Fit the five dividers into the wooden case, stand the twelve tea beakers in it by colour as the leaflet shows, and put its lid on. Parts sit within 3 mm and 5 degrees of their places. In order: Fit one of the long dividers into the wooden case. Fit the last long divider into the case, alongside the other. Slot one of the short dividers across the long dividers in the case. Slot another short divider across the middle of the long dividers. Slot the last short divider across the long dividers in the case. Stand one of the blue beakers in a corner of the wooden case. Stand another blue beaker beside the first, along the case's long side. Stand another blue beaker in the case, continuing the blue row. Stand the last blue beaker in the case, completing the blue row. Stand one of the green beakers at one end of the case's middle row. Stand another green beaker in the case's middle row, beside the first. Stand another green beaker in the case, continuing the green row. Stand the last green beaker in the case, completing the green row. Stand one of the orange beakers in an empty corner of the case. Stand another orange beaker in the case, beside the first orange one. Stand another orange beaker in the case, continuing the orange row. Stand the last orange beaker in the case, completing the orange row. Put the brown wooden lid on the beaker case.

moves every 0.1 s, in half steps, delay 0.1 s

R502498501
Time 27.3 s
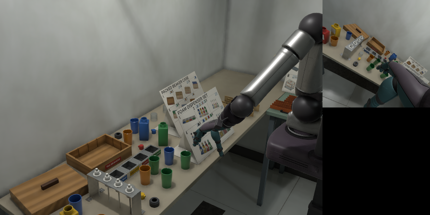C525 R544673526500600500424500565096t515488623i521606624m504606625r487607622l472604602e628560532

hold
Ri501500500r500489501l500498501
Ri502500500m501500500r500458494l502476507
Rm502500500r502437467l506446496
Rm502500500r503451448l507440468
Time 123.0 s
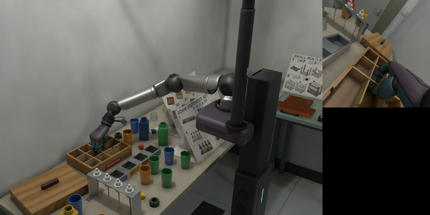C525 R420740626495600492438490422012t515534624i524561626m507560625r490540563l478540557e519663671

R504474501r500500502l500500502
R506446502l500500501
R512410508499502502500r500500501
R526386518500506500500
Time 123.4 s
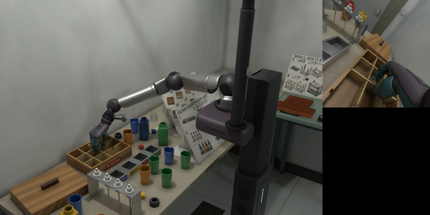C525 R420735626495599492438490422012t515534624i524561626m507560625r490540566l478539559e520661672

R545376530500510500500
R564384544500514500500
R580396555500518500500e589414568
R590410562500524500500
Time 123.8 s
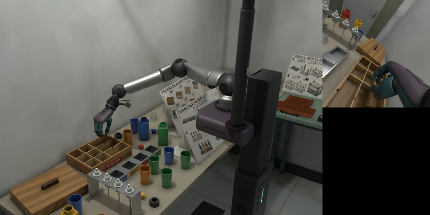C525 R427716631493599492433490426012t515534624i524561626m507560625r490540566l478540559e527645680

R599424568500528500500
R604436572500530500500
R609446576498534499500
R611452576498536499500
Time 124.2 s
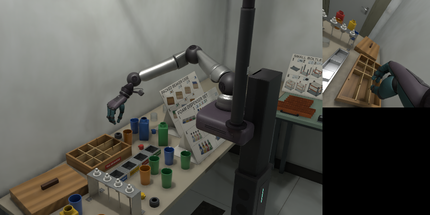C525 R443703643492599494422490438012t515534624i524561626m507560625r490540566l478540559e545630691

R615458577499540498500e627408508
R614464579501542498500e624408495
R614470579501546498500
R614474579500548500500
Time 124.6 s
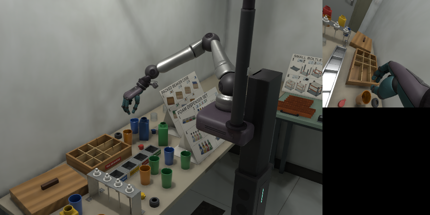C525 R462696657491599495410490458012t515534624i524561626m507560625r490540566l478540559e567614693

R611476576500548500500
R610480574500548500500
R608484573500548500500
R604486572500548500500
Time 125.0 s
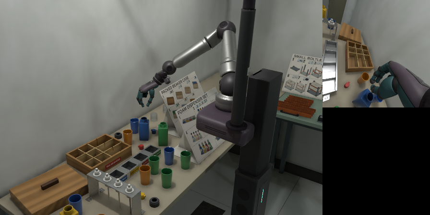C525 R481692670489599498402489485012t515534624i524561626m507560625r490540566l478540559e584597686

R602488571500548500500
R601490569500548500500
R599492568501548498500
R597492566501548498500
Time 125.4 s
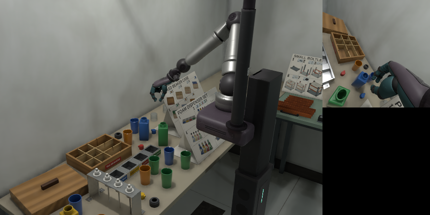C525 R498690682489599501402489513012t515534624i524561626m507560625r490540566l478540559e594583674

R597492566500548500500
R597492566500548500500
R596494565500548500500
R594496565502548499500
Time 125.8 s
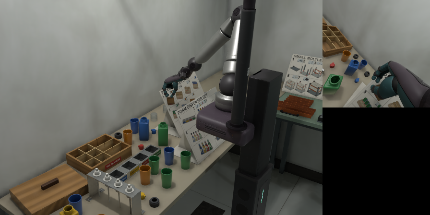C525 R514689694489599504409489540012t515534624i524561626m507560625r490540566l478540559e598574663

R594498565502548499500
R594498565502548499500
R596498565500550500500
R596498565500550500500
